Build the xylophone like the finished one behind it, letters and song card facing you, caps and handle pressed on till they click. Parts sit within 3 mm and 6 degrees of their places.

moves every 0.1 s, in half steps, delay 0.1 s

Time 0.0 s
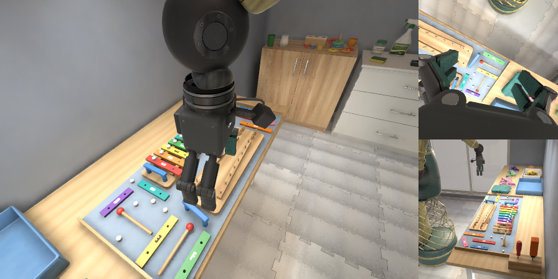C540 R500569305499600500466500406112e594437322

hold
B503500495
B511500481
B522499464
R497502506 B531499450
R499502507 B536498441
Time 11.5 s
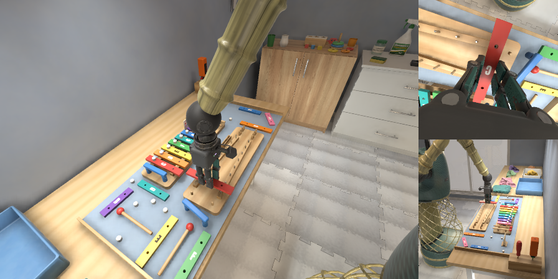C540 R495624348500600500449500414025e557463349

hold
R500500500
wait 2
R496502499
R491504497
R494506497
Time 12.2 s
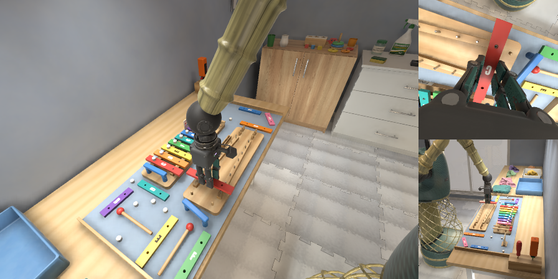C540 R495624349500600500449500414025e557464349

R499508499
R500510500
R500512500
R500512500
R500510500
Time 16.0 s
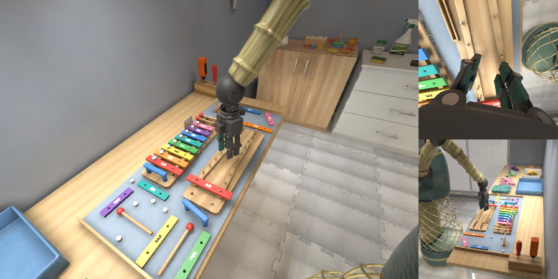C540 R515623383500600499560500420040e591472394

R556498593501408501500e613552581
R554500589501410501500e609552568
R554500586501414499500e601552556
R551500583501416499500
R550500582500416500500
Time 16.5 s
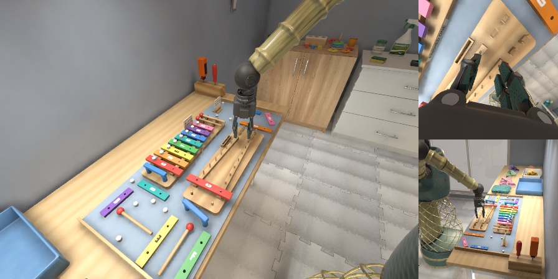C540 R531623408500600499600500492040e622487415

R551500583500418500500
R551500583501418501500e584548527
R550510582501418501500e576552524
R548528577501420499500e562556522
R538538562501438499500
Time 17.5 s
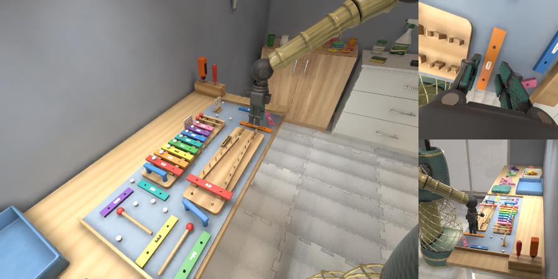C540 R551631441500600500551500586040e651508427

hold
hold
hold
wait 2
R500498497
hold
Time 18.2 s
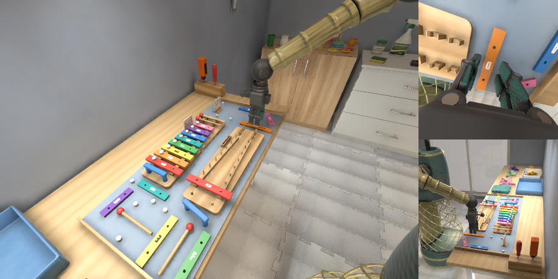C540 R551631441500600500551500586040e651508427

hold
hold
R501514499
R504526498
R504534498
R503532497
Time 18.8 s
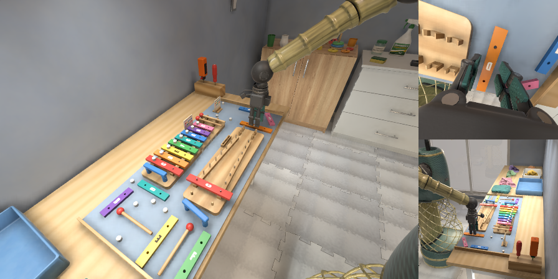C540 R552634441500600500551500586040e650509427

R501522499
R501512499
hold
hold
R499498499500502500480
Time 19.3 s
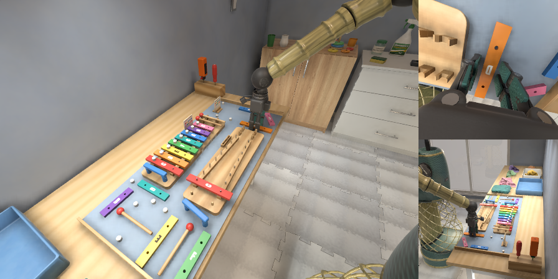C540 R552639441500600500551500586040e648511428

hold
hold
hold
hold
R499500499500500500492
hold
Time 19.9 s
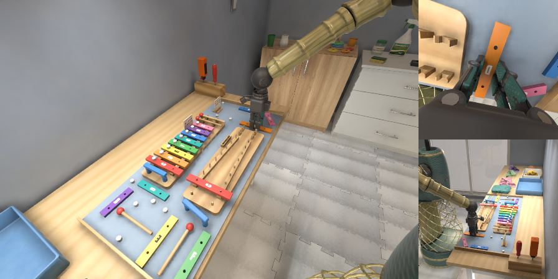C540 R552639441500600500552500585025e648510428

hold
R500488500
R500470497e517494497
R494440489500510500500e521480492
R486422476500524500500e514462485
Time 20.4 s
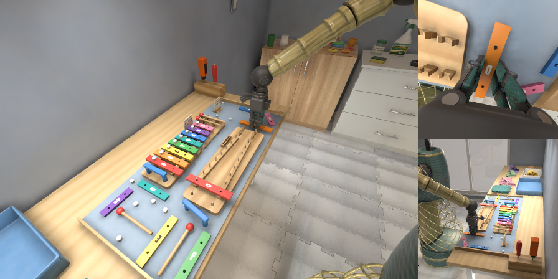C540 R552636440500600500552500585025e650510427

R469428454500548500500e485448481
R456454432499570499500e454446479
R451478424500582497500e434448480
R452494420500584500500
R452500420500586500500
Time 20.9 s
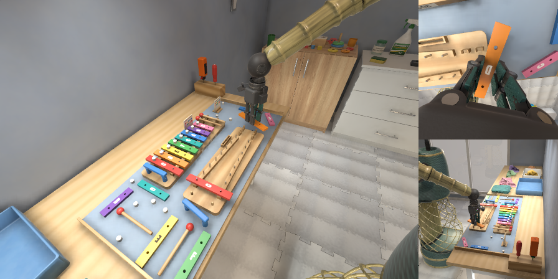C540 R543622427500600500587500550025e643497422

R452500420500586500500
R447498418500588500500e408452461
R449498417500590500500e408454455
R447498416500592500500
R446498414500594500500
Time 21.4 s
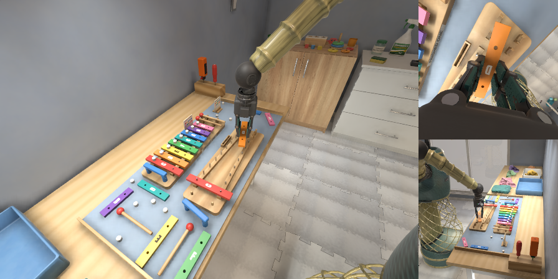C540 R530622405500600501596500470025e618483412

R444498413500594500500
R444498413499594501500e396454417
R446498414499596501500e399460409
R446498414500596500500e402464400
R444498413500594500500
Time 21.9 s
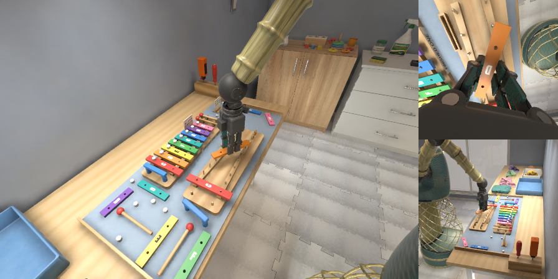C540 R514622381500600500537500407025e588469389

R444498413500594500500
R453502424500584500500
R462508438500568500500
R474514457499546501500
R487518479499524501500
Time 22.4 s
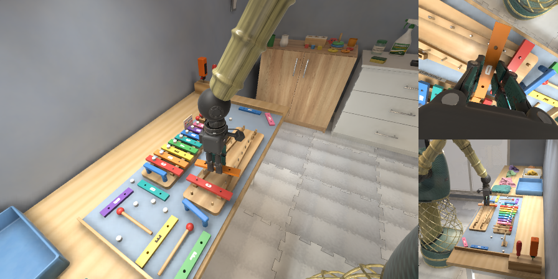C540 R501623360500600501459501409025e564463360

R495514493
R499506499500502500500
hold
hold
hold
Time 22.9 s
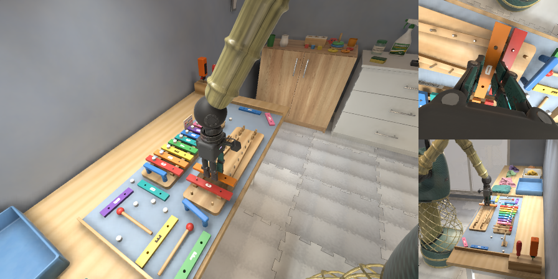C540 R499625357500600500448500414025e560464356

hold
hold
R501500499
hold
hold
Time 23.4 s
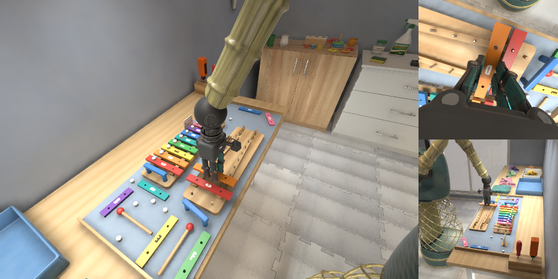C540 R499625357500600500449500414025e560464356

hold
hold
hold
R501500501
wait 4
R500502500
R499506501
R499508501
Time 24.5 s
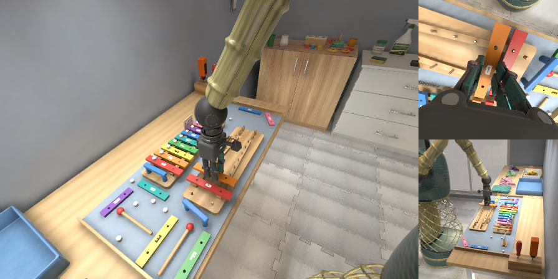C540 R499626357500600500449500414025e560465356

R500508500
R501508499
R500508500
R500510500
R500510500
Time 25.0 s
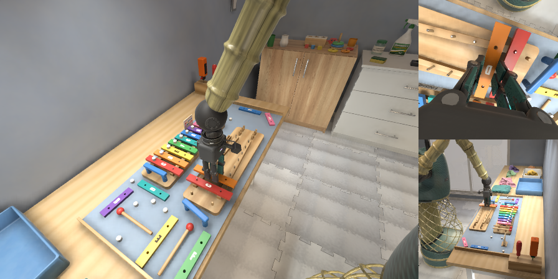C540 R499628357500600500449500414025e559466357

R500510500
R500510500
R500510500
R501506499
R501502499
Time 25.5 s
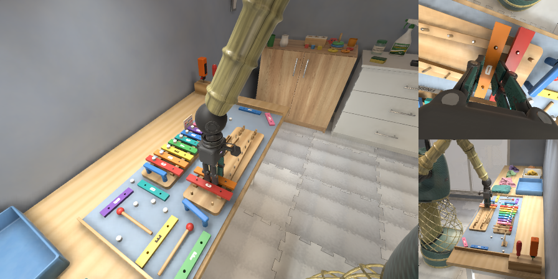C540 R499631357500600500449500414025e557468357

R500500500
hold
hold
hold
hold
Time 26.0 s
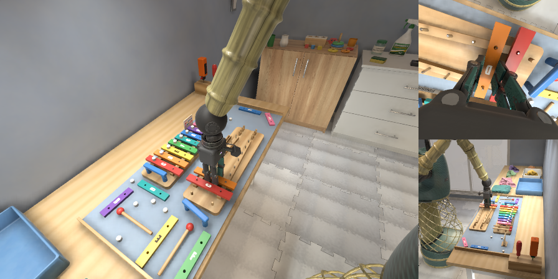C540 R499631357500600500449500414025e557468356

hold
R500500500500500500510
R500500500500500500503
R500494500
R501482499
R497468494500496500500
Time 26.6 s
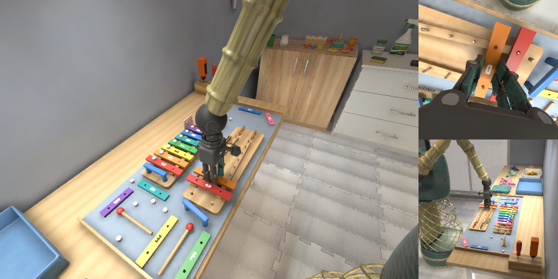C540 R499630357500600500449500414028e557468356

R488458483500486500500
R470462464500470500512
R448480438499450499500
R430496416499432499500
R420502404500422500500
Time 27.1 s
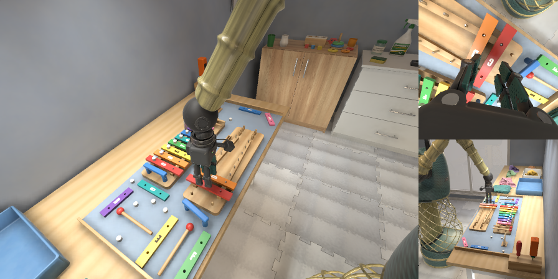C540 R491622347500600500476500403040e559465355

R417502398499418501500e455546499
R418504397499418501500e452554505
R418512400499418501500e446562499
R417522398499418501500e439572490
R421530402499422501500e439578484
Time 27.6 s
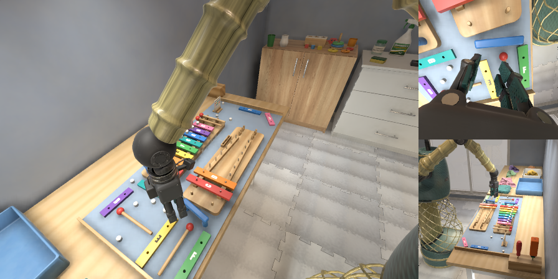C540 R469624320501600500550500414040e546478354

R432532412499430501500e443576482
R447526434499446501500
R469518460499468501500
R487508482499486501500
R497502494
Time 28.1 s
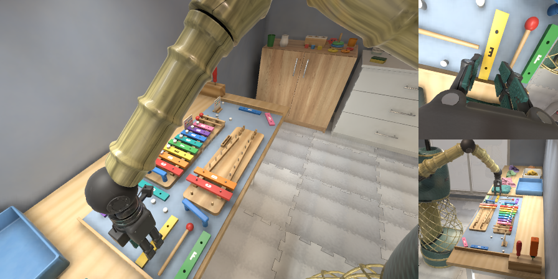C540 R454631302501600500585499448040e533495350

hold
hold
hold
hold
R499514499
R496528499
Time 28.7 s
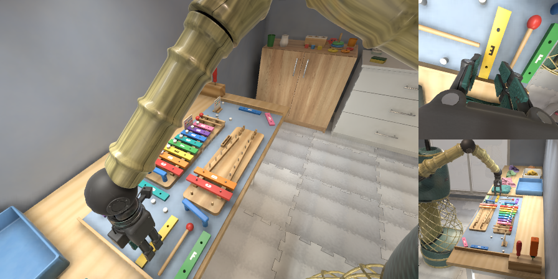C540 R454631302500600500586500449040e533496350

R496534499
R497532500501502501500
R500524500
R500514500
R500506500
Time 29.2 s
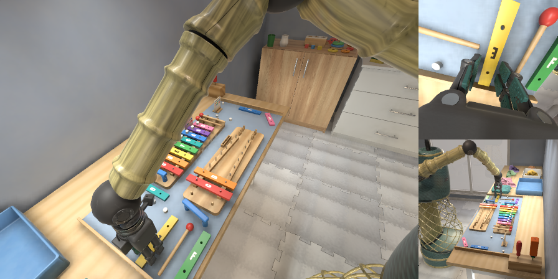C540 R453639302500600500585500448040e530500348

hold
R501500499500500500480
hold
hold
R500498500500500500492
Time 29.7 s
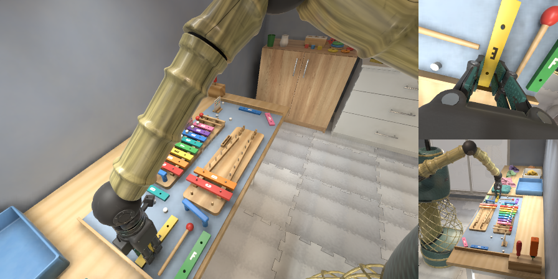C540 R453640301500600500585500448025e529501347

hold
hold
hold
R500488500
R501470501e512486511
R507442510500508500500
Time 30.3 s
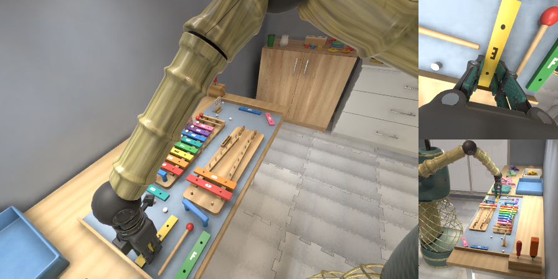C540 R453639302500600500585500448025e530500347

R515422525500518500500
R531428548499536499500
R546454568499554499500
R553480584500564500500e548446525
R557494591501570499500
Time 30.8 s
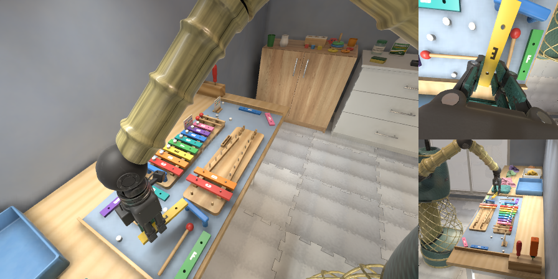C540 R460623311499600500569500428025e540485352

R560498591500572497500
R560498591501572499500
R560500591501570499500
R560500591501570499500
R559498593501572499500e537470513
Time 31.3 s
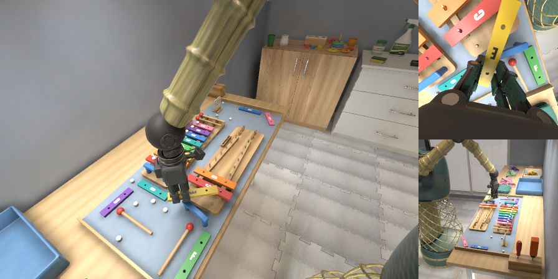C540 R476622336499600500509500400025e552473356

R557498588501568499500e533474514
R548502575501556499500
R536506558501544499500
R521510530501526499500
R508510512500512500500
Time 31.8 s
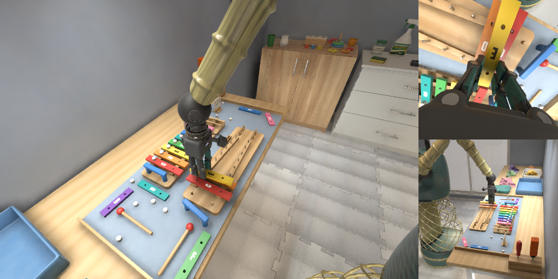C540 R490622358500600500454500411025e559467359

R503506503
R500502500
hold
hold
hold
hold
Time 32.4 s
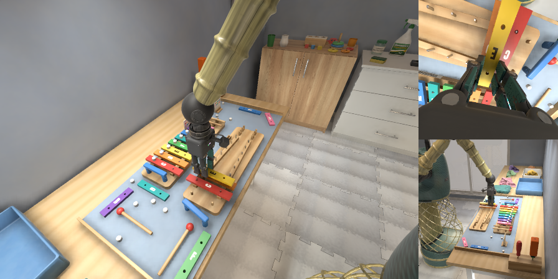C540 R491624359500600500449500414025e559467359

hold
R501496501
R504492504
R512492517
R520494532
R524500542
R526504543
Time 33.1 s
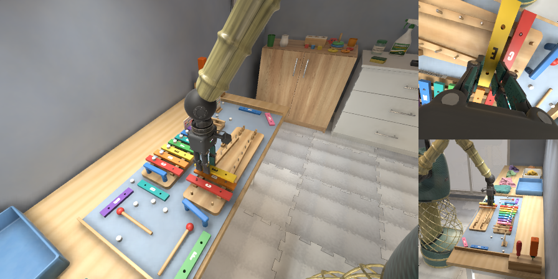C540 R493622363500600500449500414025e562466362

R519506529
R510506515501500499500
hold
hold
hold
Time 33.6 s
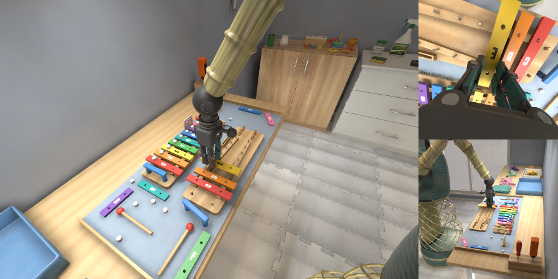C540 R497624370500600500449500414025e564467366

R500500500
hold
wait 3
R499502499
R499506499
R499508499
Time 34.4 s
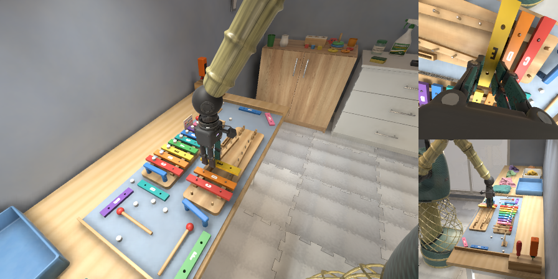C540 R497624370500600500449500414025e564467365

R500510500
R500510500
R500510500
R500510500
R500510500
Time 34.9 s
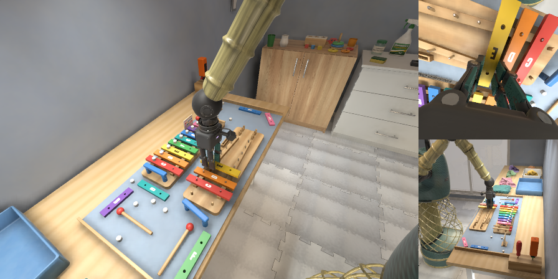C540 R497627370500600500449500414025e562469366

R500510500
R500510500
R501510499
R501510499
R500510500
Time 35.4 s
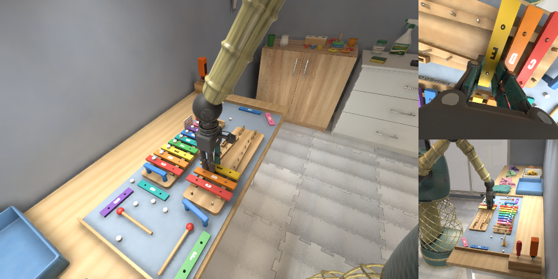C540 R497630370500600500449500414025e560470366

R500508500
hold
hold
hold
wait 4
R500500500500500500510
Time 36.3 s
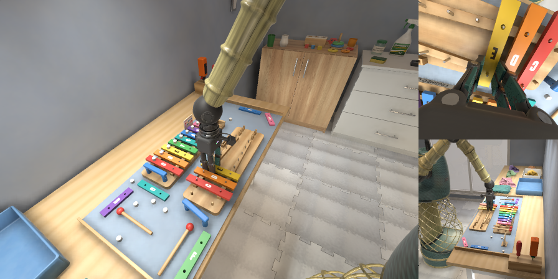C540 R497632370500600500449500414025e559471366

R500500500500500500503
hold
R500492500
R500478500
R498464490500494500500
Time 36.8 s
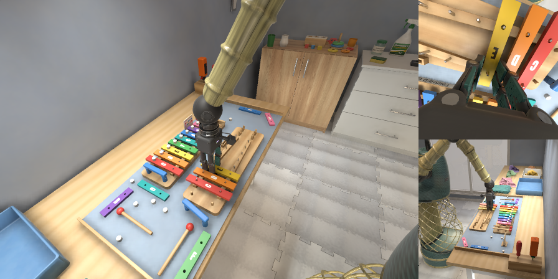C540 R497630370500600500449500414028e560471366

R496456475500486500512
R491464445500468500500
R484482411500446500500
R479498385500430500500
R477502372500420500500e474508475
